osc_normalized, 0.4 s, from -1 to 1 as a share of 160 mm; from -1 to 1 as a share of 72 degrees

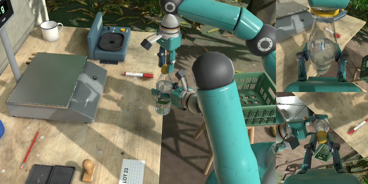R 515 46 238, 0 0 -100, 100 -2 0, 30. L 526 46 124, 95 -1 -31, -1 -100 0, 59. Camera -55 647 856, 57 -47 -67, -63 -78 2

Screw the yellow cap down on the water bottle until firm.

[0.000, -0.006, 0.006, 0.002, -0.003, -0.002, -0.05, 0.000, 0.000, 0.000, 0.000, 0.000, 0.000, -0.06]
